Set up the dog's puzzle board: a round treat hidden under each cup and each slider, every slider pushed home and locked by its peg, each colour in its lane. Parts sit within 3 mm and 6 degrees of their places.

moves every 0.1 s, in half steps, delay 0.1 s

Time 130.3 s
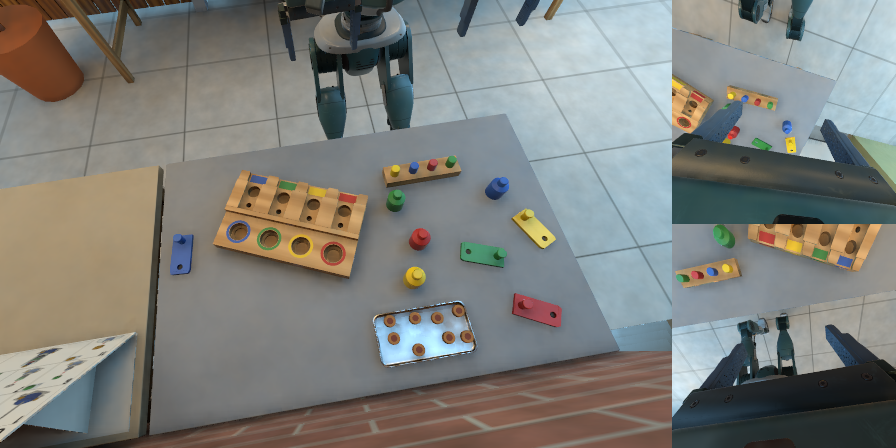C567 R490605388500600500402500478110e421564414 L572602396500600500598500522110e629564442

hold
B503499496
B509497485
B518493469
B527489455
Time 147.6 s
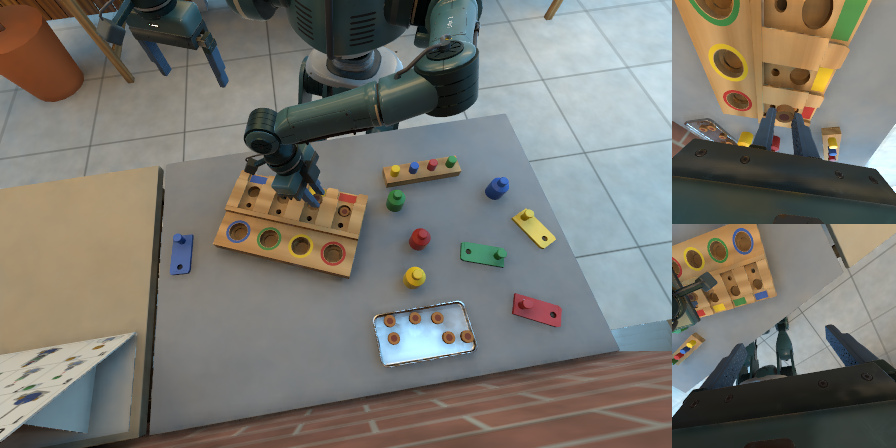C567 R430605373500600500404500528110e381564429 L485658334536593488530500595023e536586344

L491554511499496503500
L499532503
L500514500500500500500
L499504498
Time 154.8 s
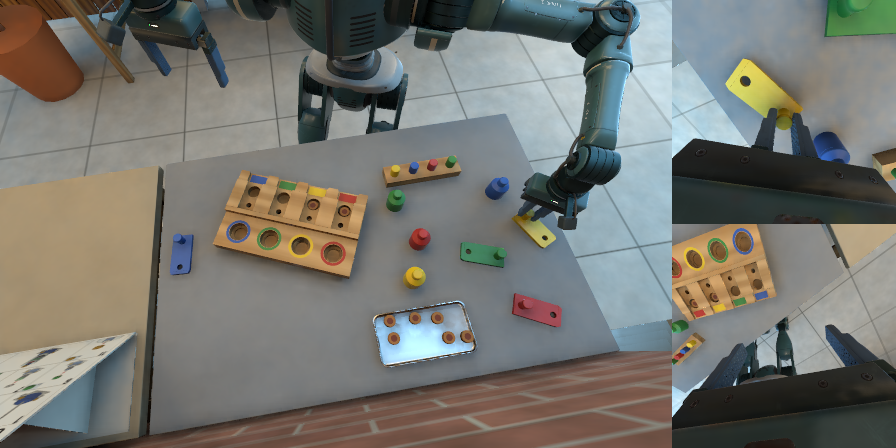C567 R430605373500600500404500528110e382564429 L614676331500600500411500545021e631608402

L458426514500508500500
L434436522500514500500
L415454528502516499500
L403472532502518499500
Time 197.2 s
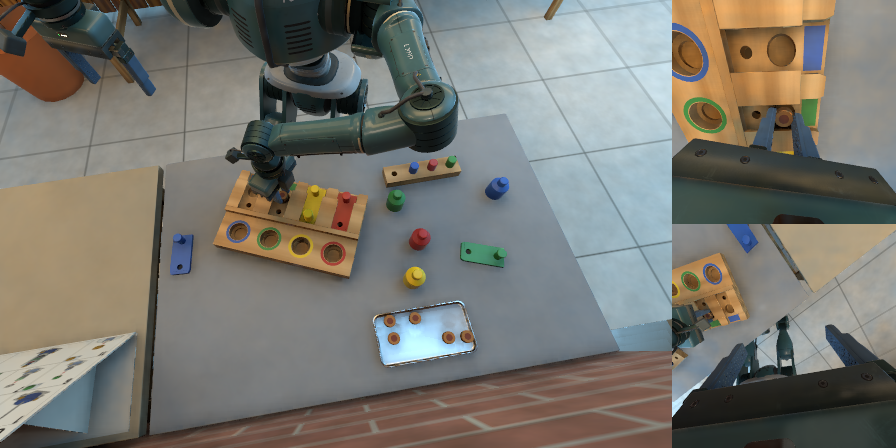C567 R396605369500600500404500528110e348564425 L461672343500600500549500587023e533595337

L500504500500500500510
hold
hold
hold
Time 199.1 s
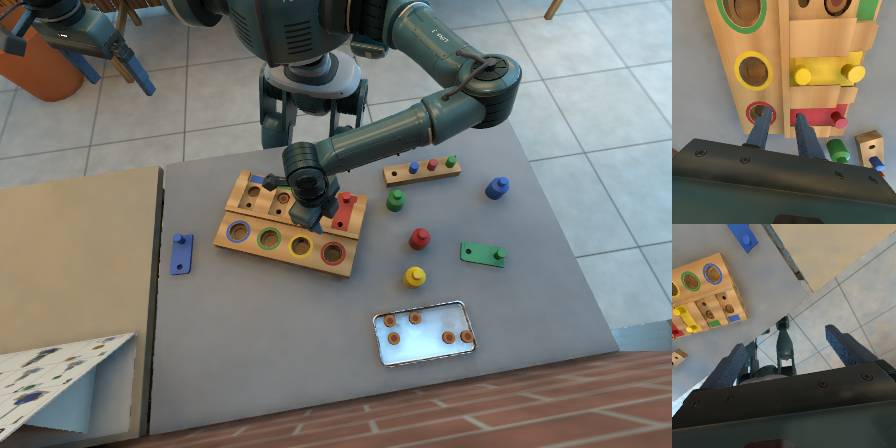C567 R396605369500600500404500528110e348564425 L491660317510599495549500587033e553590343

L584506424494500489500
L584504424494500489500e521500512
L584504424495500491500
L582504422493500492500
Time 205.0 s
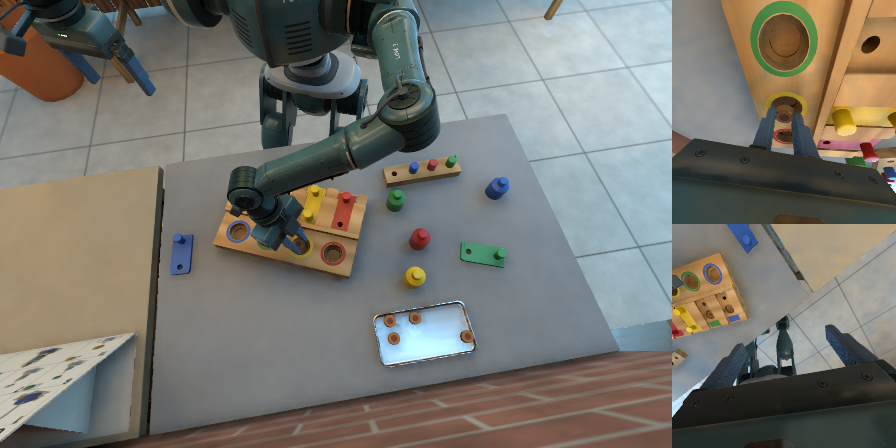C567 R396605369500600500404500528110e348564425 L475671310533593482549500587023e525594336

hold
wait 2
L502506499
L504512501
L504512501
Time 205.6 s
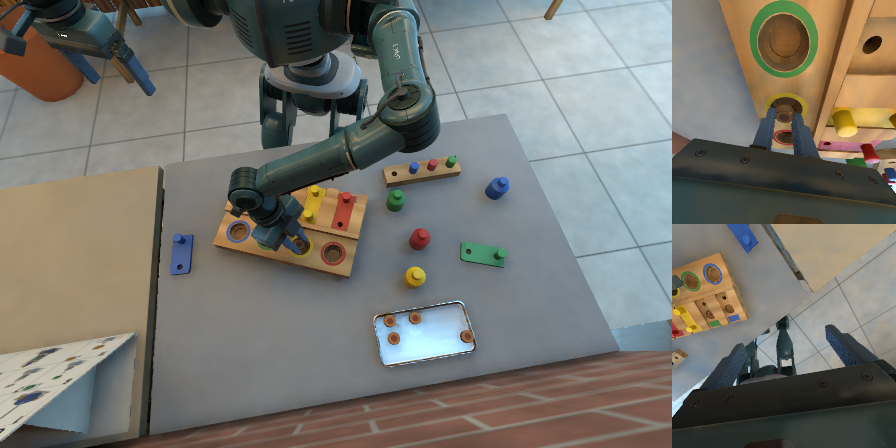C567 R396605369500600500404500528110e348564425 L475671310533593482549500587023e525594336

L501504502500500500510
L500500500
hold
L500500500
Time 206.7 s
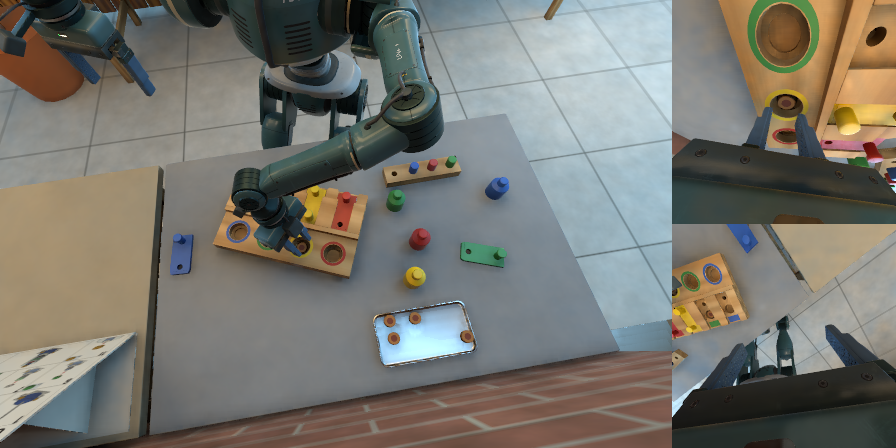C567 R396605369500600500404500528110e348564425 L477670309532593482550500587033e527594336

L578484449506508513500
L590496441508510512500
L591502443508510512500
L591506443509510514500
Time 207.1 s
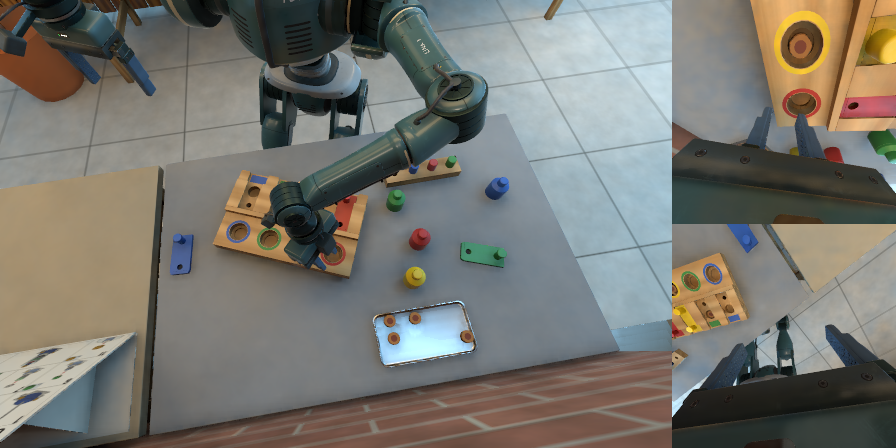C567 R396605369500600500404500528110e348564425 L494667298523596486555499583033e543593339

L591510443509510514500e557510521
L591510443508512512500
L591510443508512512500
L591510443508510512500
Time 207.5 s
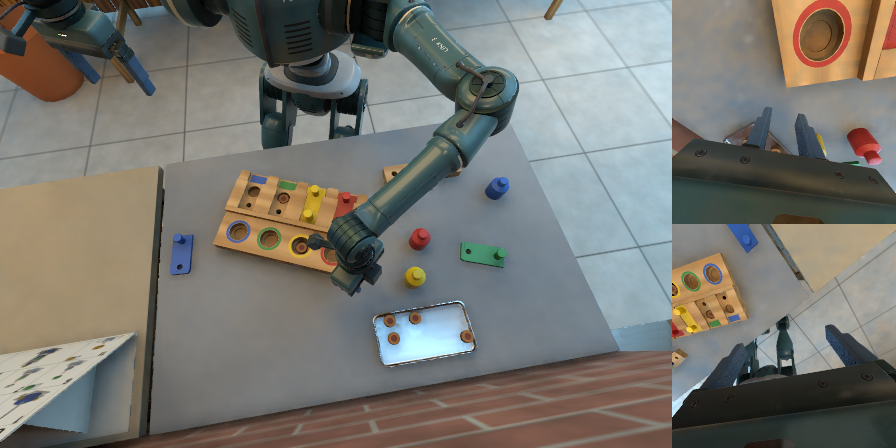C567 R396605369500600500404500528110e348564425 L513668287513599491562500579033e556595343

L591510443508510512500
L589512445508512512500
L584514449508510510500
L563516460506508506500
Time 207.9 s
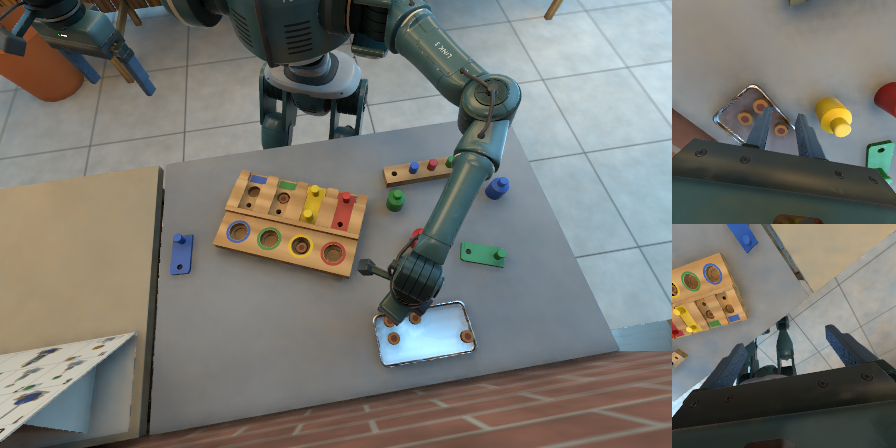C567 R396605369500600500404500528110e348564425 L532671275503600497567500574033e559600345

L542516474504506505500
L520512485
L508508493
L499504498
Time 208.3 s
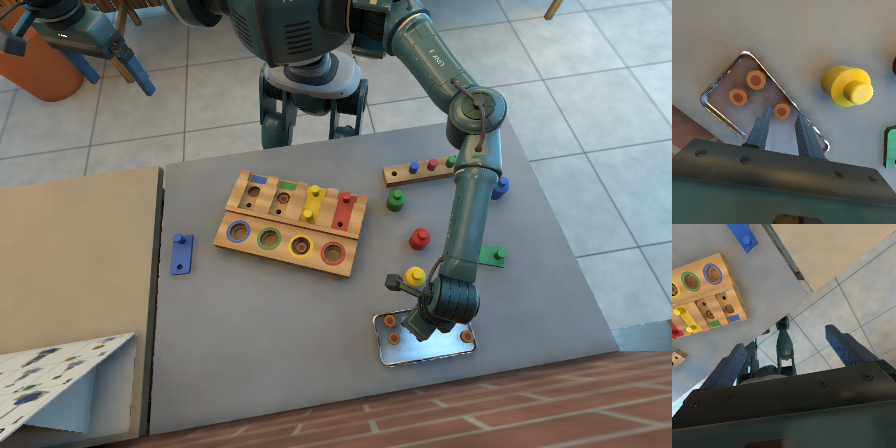C567 R396605369500600500404500528110e348564425 L540674270499600500570500572033e555604343

hold
hold
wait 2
L497514499
L496526499
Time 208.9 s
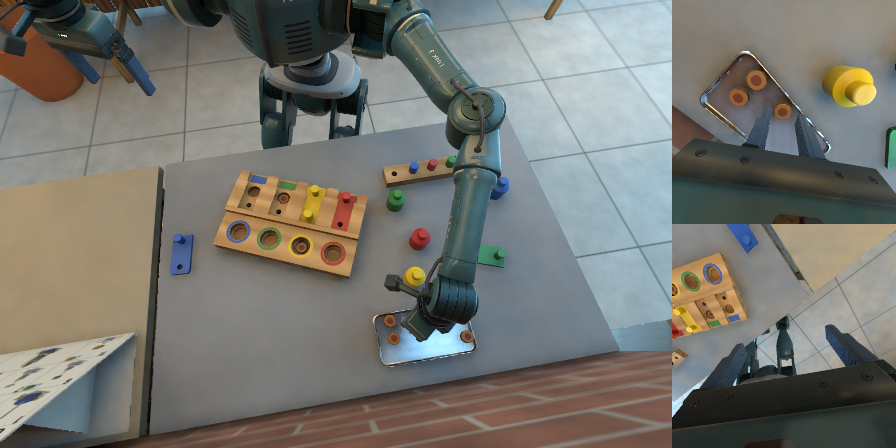C567 R396605369500600500404500528110e348564425 L540674270500600500570500572033e555605343

L497522499502498499500
L500510500500498500485
L500502500
L500500500500502500500
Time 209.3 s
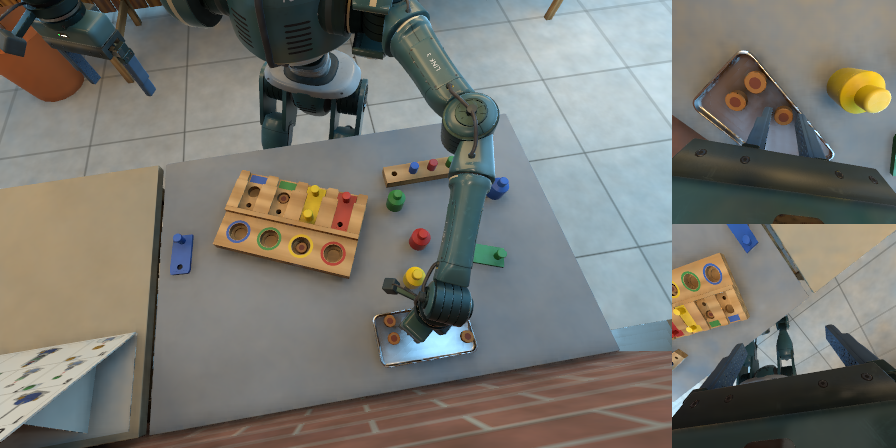C567 R396605369500600500404500528110e348564425 L540678270500600500569500572033e553607342

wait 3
L500500500500500500494
hold
hold
L500480500
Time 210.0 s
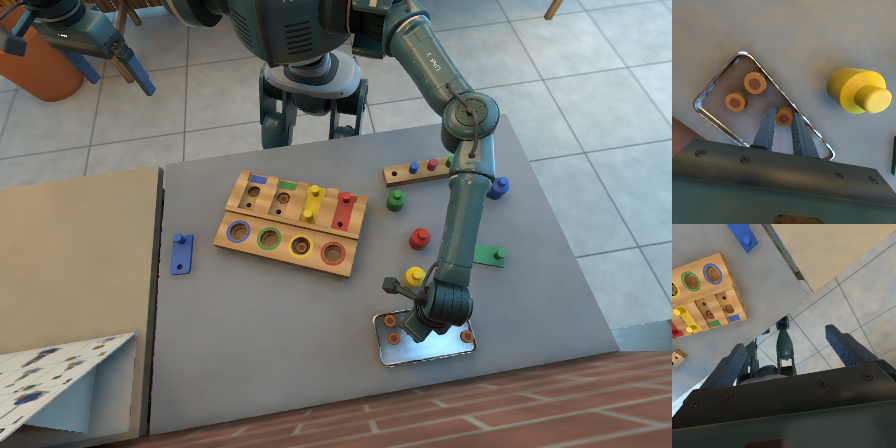C567 R396605369500600500404500528110e348564425 L540678270500600500570500572023e553607342

L495458504
L470448518
L442454534
L416468547e516468510
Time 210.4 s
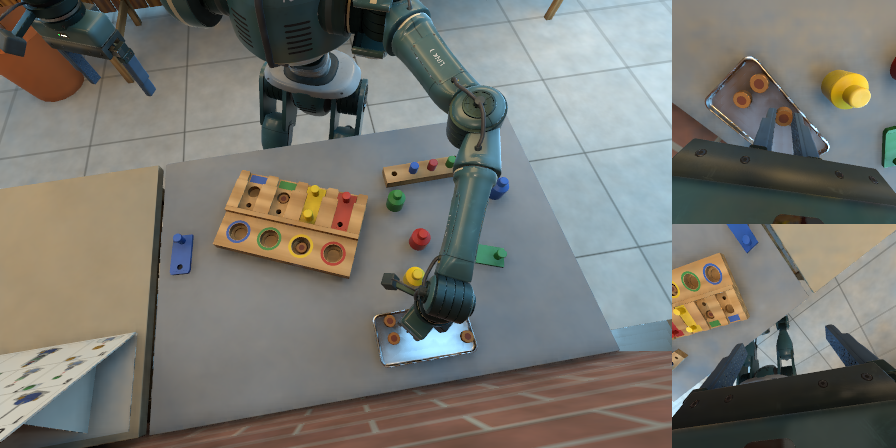C567 R396605369500600500404500528110e348564425 L537671272500600500570500572023e556603343

L406480552
L401490556
L401494556
L401496556
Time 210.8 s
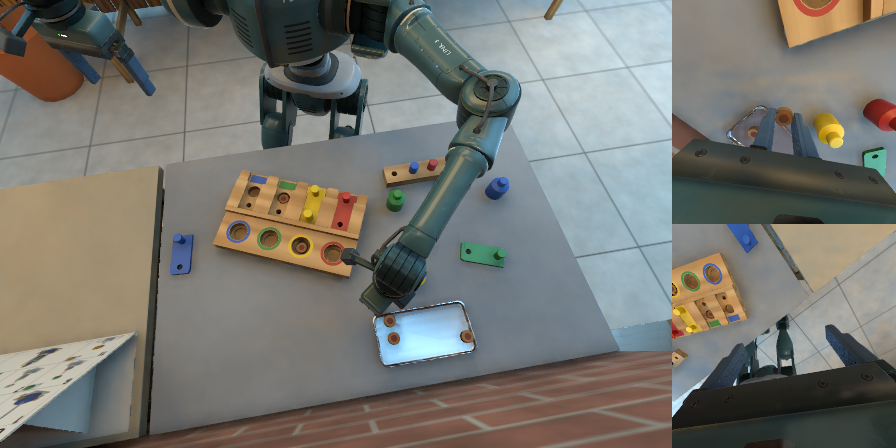C567 R396605369500600500404500528110e348564425 L518666282500600499570500572023e558598344

L400496554502500499500
L400496554
L398498555e457486485
L401498556
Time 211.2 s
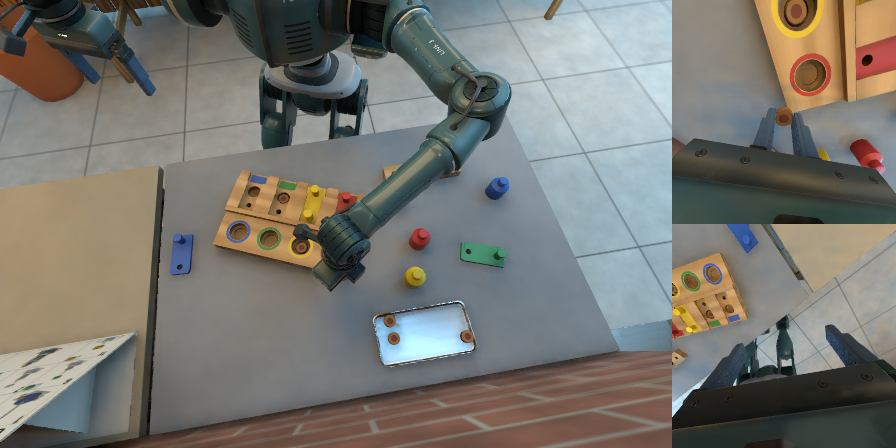C567 R396605369500600500404500528110e348564425 L497665293501600500569500572023e552596342

L401498556
L402498553
L400502554
L402506553
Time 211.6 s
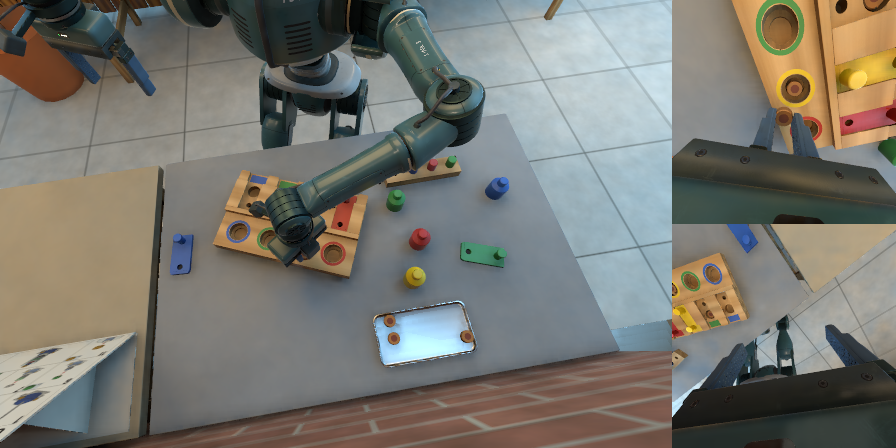C567 R396605369500600500404500528110e348564425 L476665304501600500569500572023e540594338

L409510549
L432518537
L458524525
L482520510
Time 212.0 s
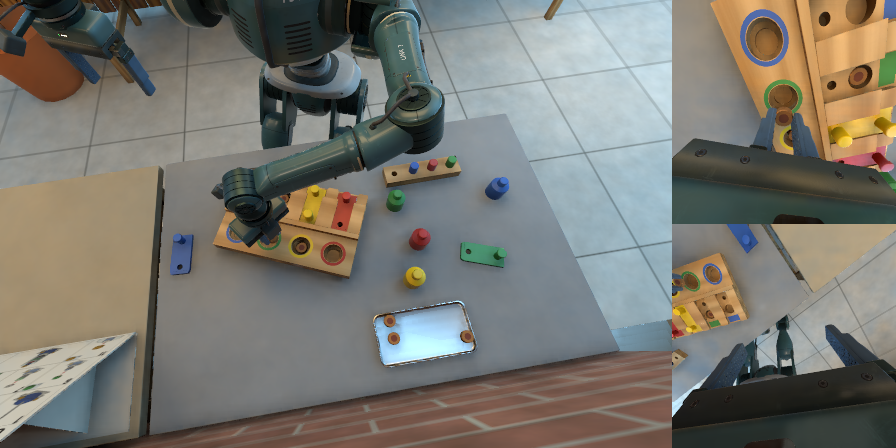C567 R396605369500600500404500528110e348564425 L457667314501600500570500572023e526596336

L494512502
hold
hold
hold
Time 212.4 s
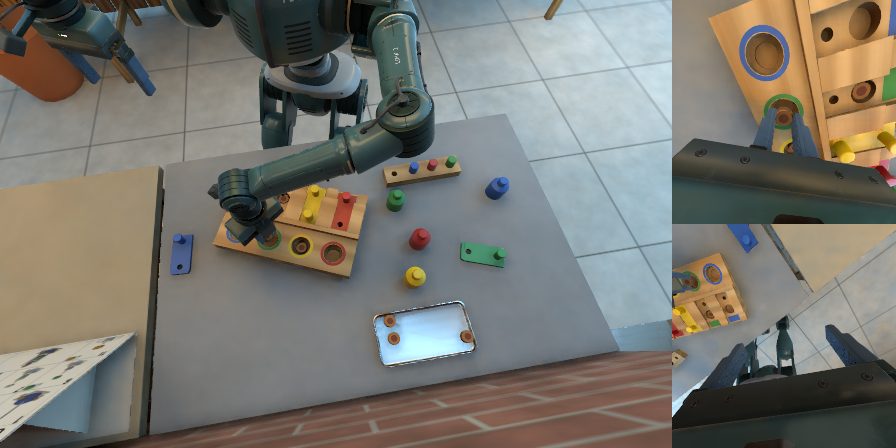C567 R396605369500600500404500528110e348564425 L454670316500600500570500572023e524597336

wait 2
L502506499
L502512499e496500499
L502516499
L500514500
L500510500
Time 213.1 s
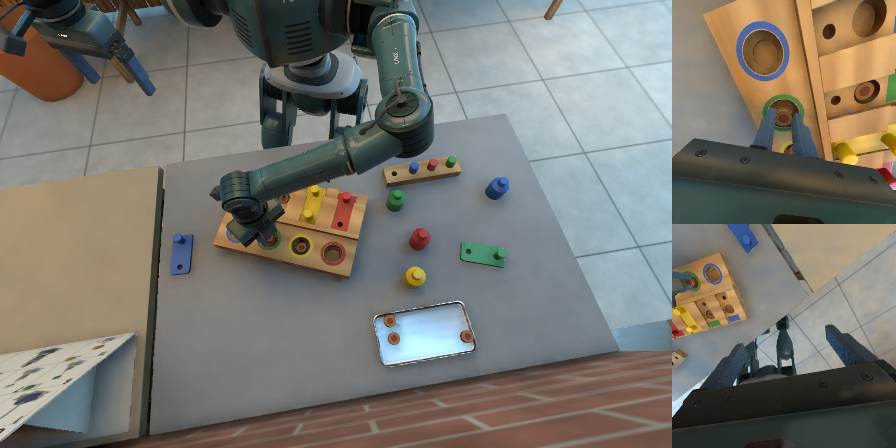C567 R396605369500600500404500528110e348564425 L455672315500600500570500572023e524597336

L500504500500500500510
hold
hold
hold
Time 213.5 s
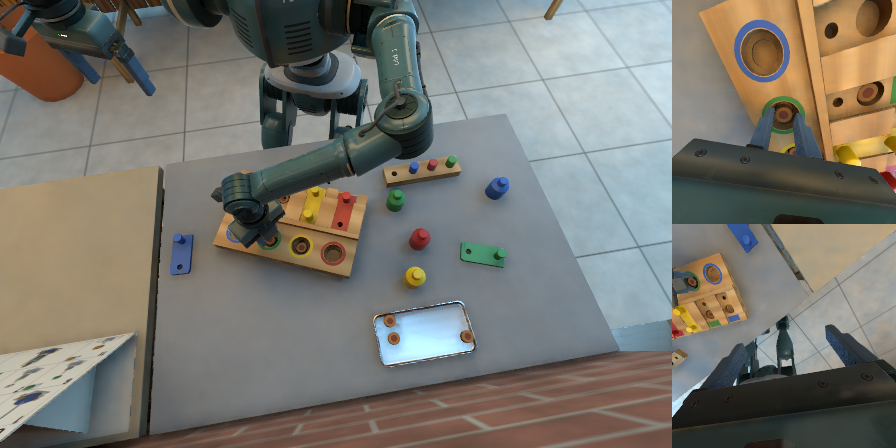C567 R396605369500600500404500528110e348564425 L455673315500600500570500572032e524598336

hold
hold
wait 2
L516484491
L536472482499500498500
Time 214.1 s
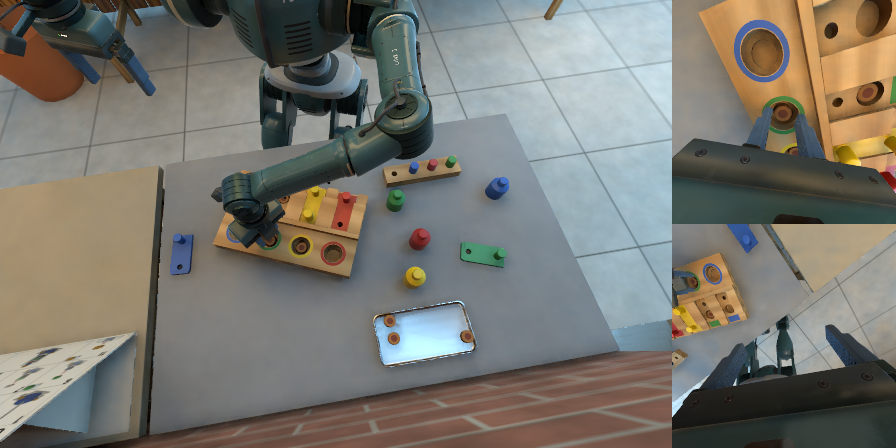C567 R396605369500600500404500528110e348564425 L455673315500600500570500572033e524598336

L565474468497500497500
L587488457496500495500
L599498448496500495500
L599500448496500495500
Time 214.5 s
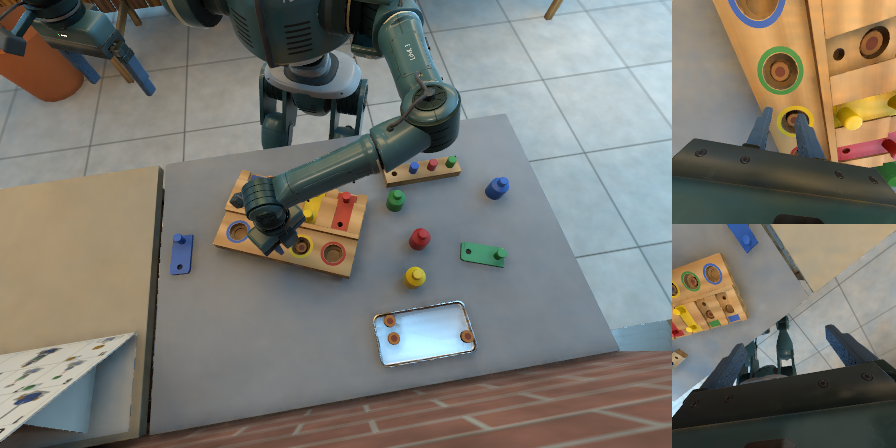C567 R396605369500600500404500528110e348564425 L470669308503600498570500572033e534596337

L598502451494500496500e560494516
L599502450494500496500e556494517
L599502450494500496500
L599502448494500496500
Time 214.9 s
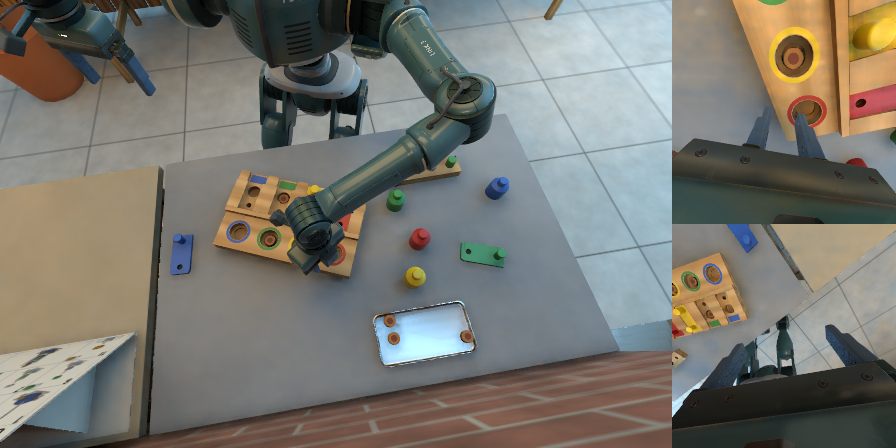C567 R396605369500600500404500528110e348564425 L488669299505600495570500572033e547595340

L599502448496500495500
L599502448496500493500
L598502451494500494500
L598504451494500496500
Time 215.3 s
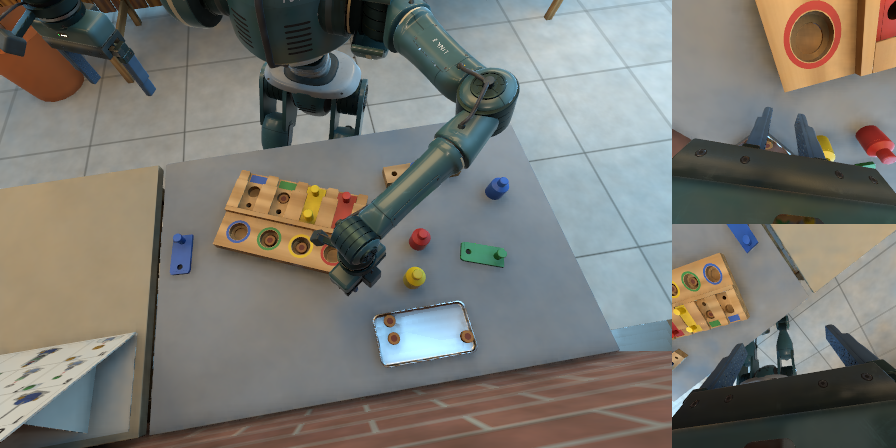C567 R396605369500600500404500528110e348564425 L512670287510599491570500572033e556596344

L599502448494500496500e523504511
L599502448494500496500e518504509
L597502449494500496500e513504508
L599504450494500494500
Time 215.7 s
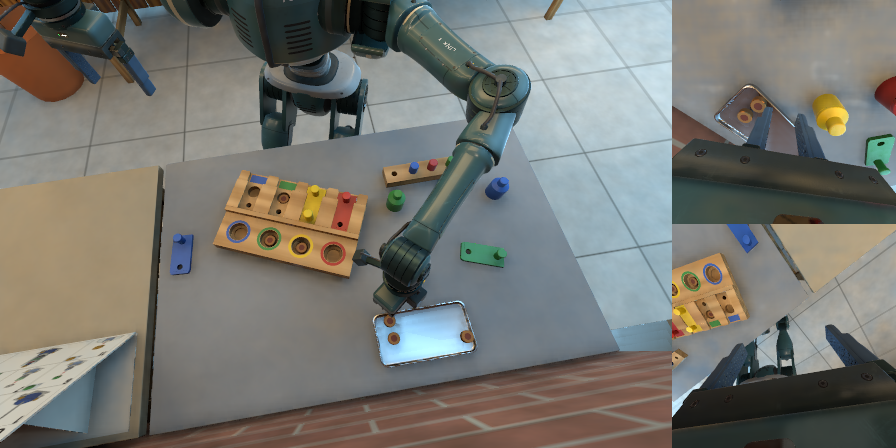C567 R396605369500600500404500528110e348564425 L533670277513598488570500572033e562597346

L599502448494500494500
L597504449494500496500
L595506450494500496500
L588508454494500496500
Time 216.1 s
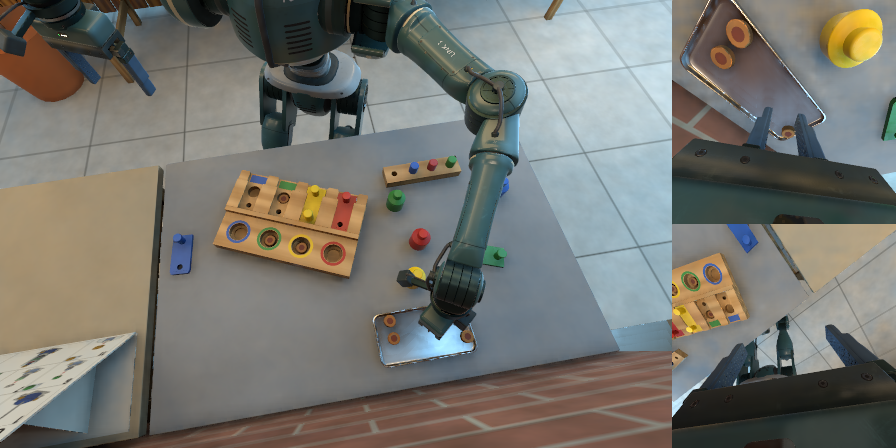C567 R396605369500600500404500528110e348564425 L554671266516597484570500572033e562600346

L568510465496500495500
L544512475497500497500
L520510485
L506508494
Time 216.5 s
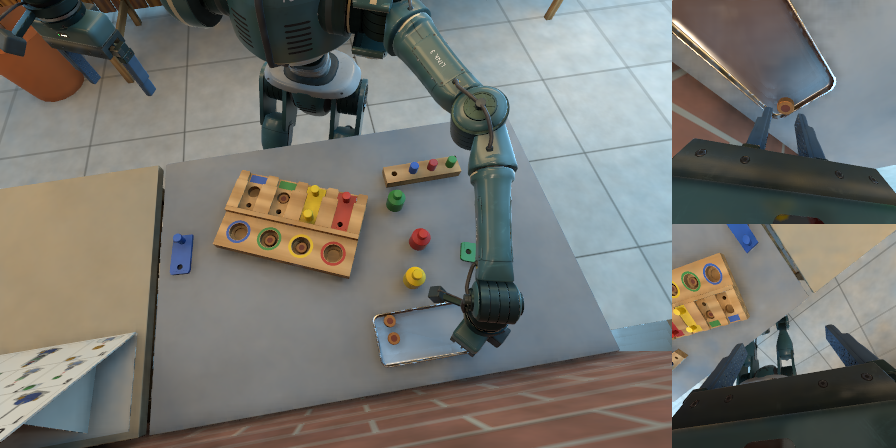C567 R396605369500600500404500528110e348564425 L567673260518597482570500572033e557605344

hold
L498502501
hold
hold
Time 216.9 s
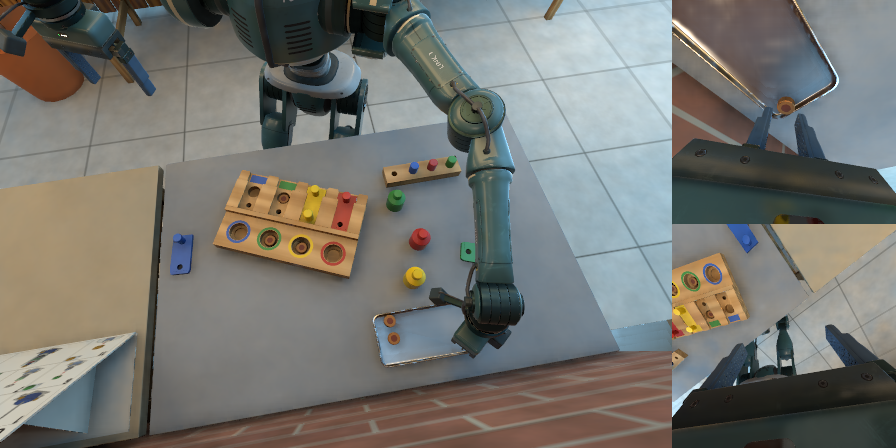C567 R396605369500600500404500528110e348564425 L567674260518597482570500572033e556606343

hold
L499512503
L499524504
L499522503500498500500
L500510500500498500485
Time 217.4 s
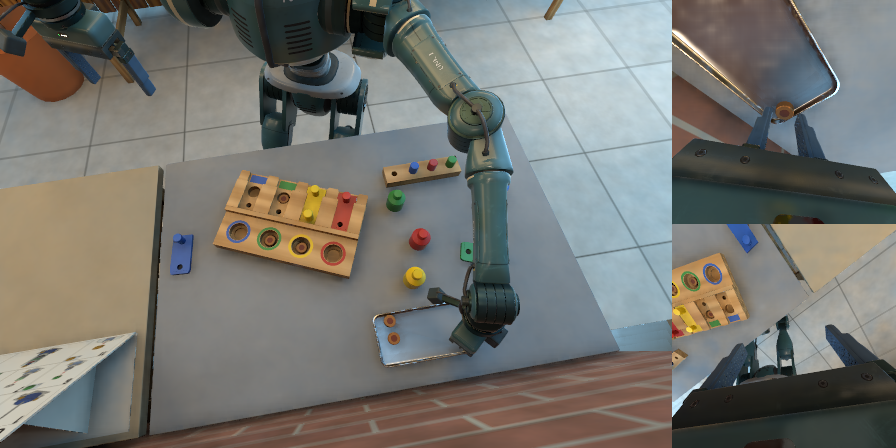C567 R396605369500600500404500528110e348564425 L567677260519597482570500572033e556607343

L498502501
L500500500500502500500
hold
hold
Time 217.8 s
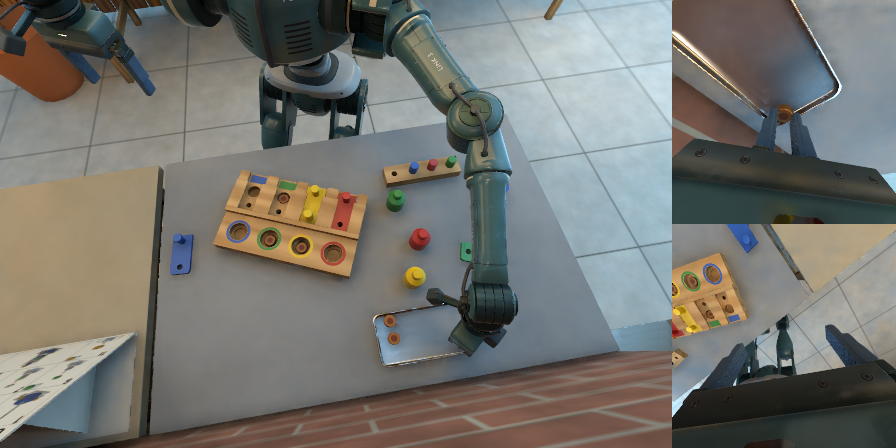C567 R396605369500600500404500528110e348564425 L567677260518597482570500572018e556607343

L501504502
hold
hold
hold
L500504500500500500515
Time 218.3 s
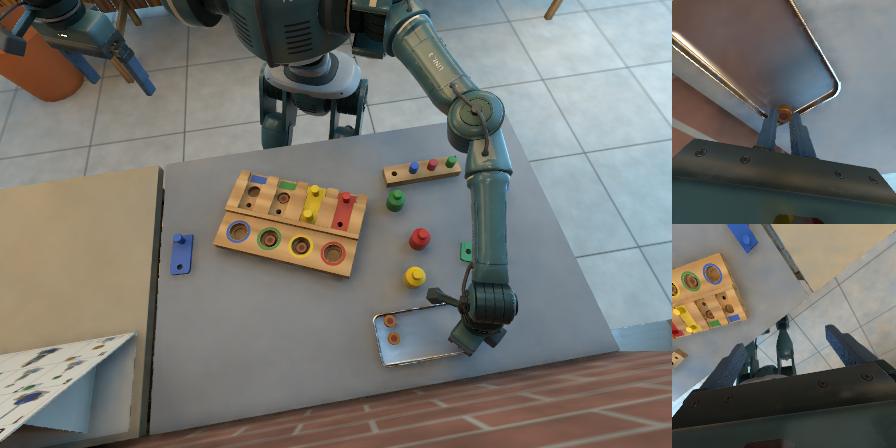C567 R396605369500600500404500528110e348564425 L567677260518597482570500571018e556607343

hold
hold
L502500499
hold
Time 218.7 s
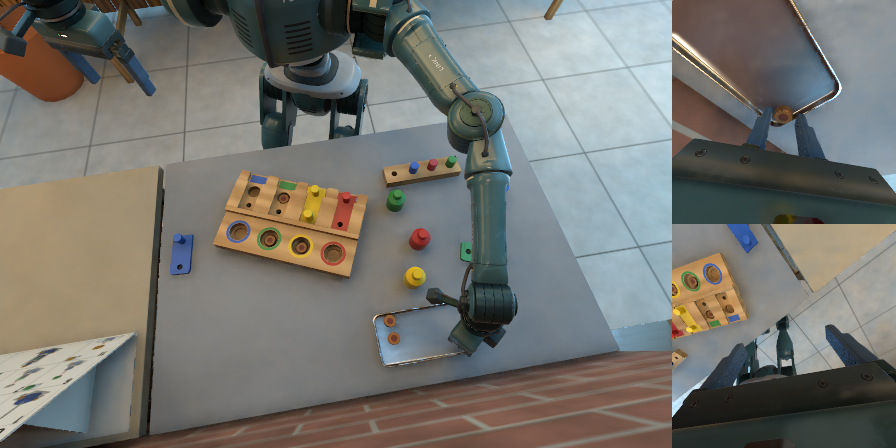C567 R396605369500600500404500528110e348564425 L567678260518597482570500571033e556607343

hold
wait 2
L500482500
L500468500
L501474502
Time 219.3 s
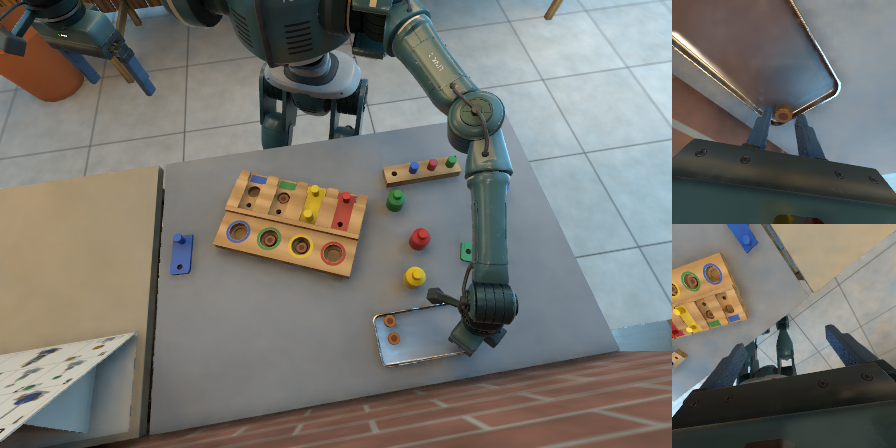C567 R396605369500600500404500528110e348564425 L567677260518597482570500571033e556607344

hold
L500502500
L499504498
hold
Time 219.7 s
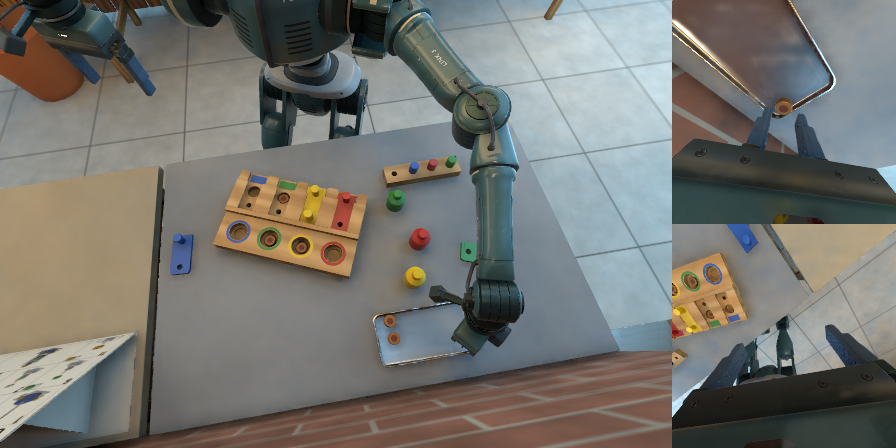C567 R396605369500600500404500528110e348564425 L567673260518597482570500572033e558605344

L500502500
hold
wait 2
L501510497
L503518497
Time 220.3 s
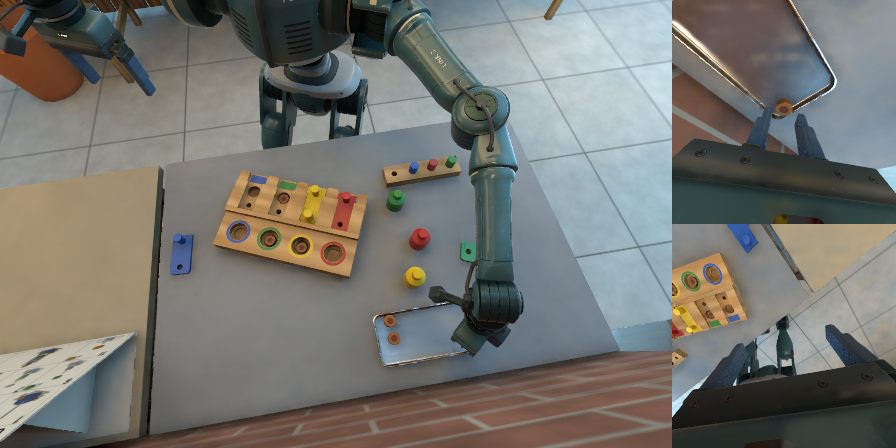C567 R396605369500600500404500528110e348564425 L567674260518597482570500571033e557605344

L501520497
L501514497
L499508498500498500500
L500504500500498500485
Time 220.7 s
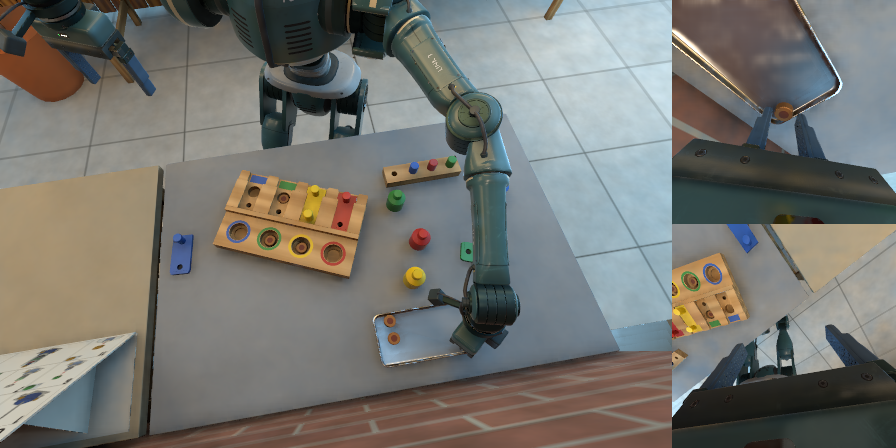C567 R396605369500600500404500528110e348564425 L568677260519597482570500572033e555608343

hold
L502500499500502500500
L500500500
hold
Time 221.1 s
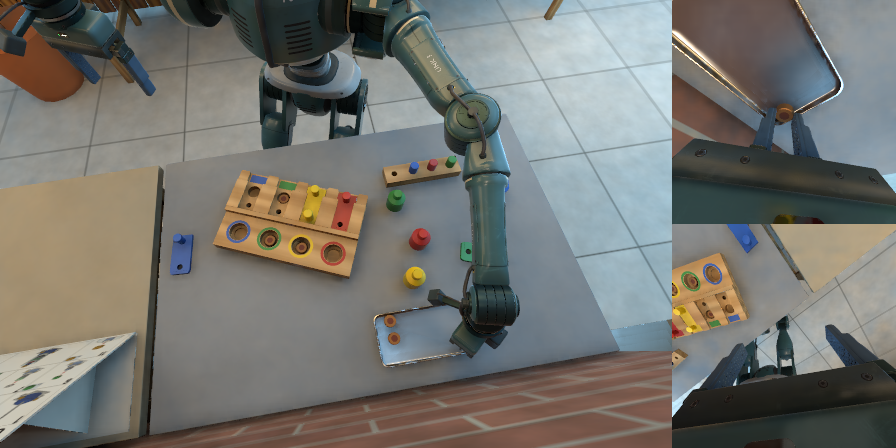C567 R396605369500600500404500528110e348564425 L568678260518597482570500571023e555608343

L500500500500500500494
hold
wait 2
L500482500
L496462501
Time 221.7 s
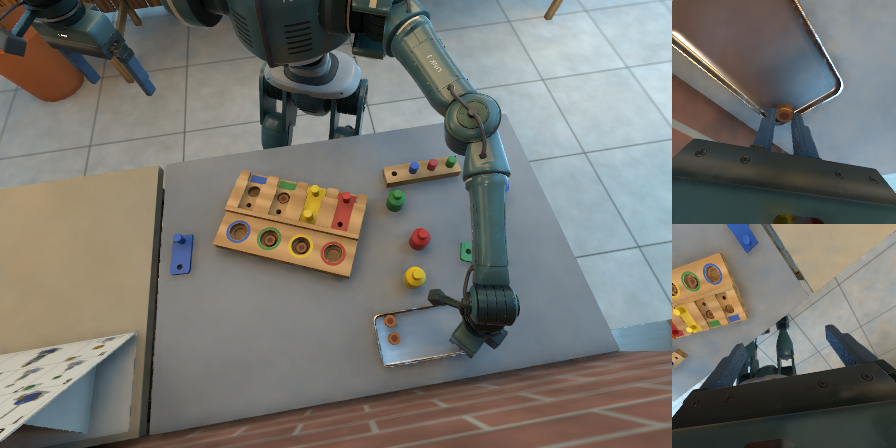C567 R396605369500600500404500528110e348564425 L568678260518597482570500571023e555608343

L477452514
L455454530
L433466545502500499500
L419478554e533466523
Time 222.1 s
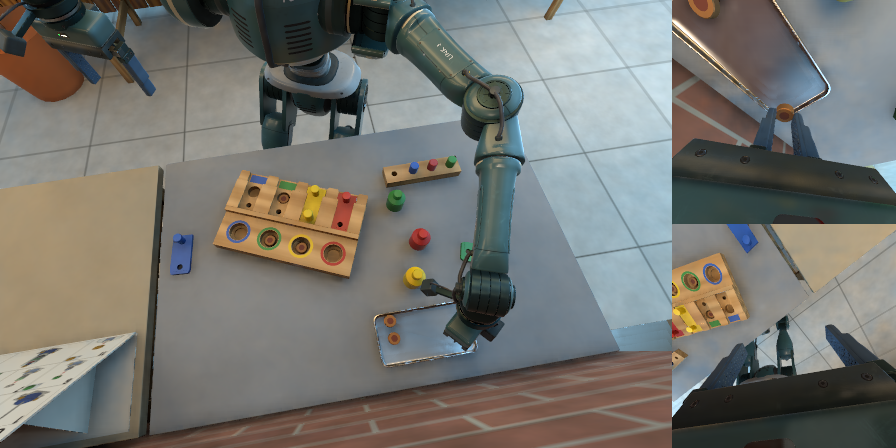C567 R396605369500600500404500528110e348564425 L561668264519596481570500571023e561602346

L411488557e520470515
L411492557
L411496557
L411496557
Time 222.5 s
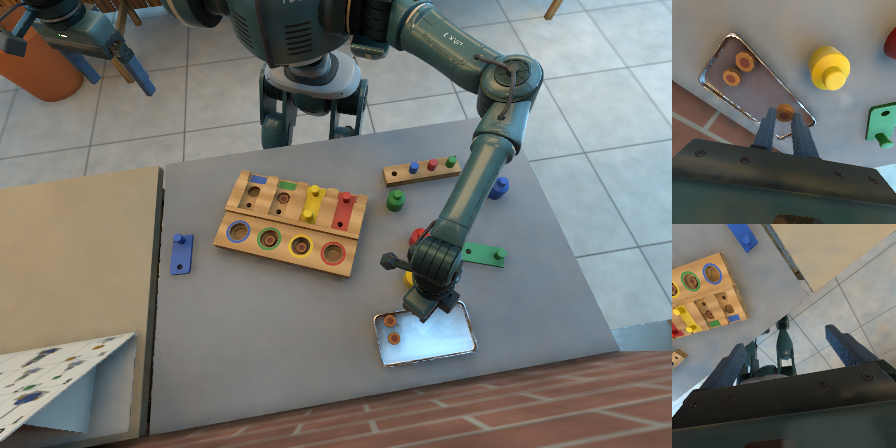C567 R396605369500600500404500528110e348564425 L543665275519596482570500571023e566596350

L409498557
L409498557
L411498557
L413498554
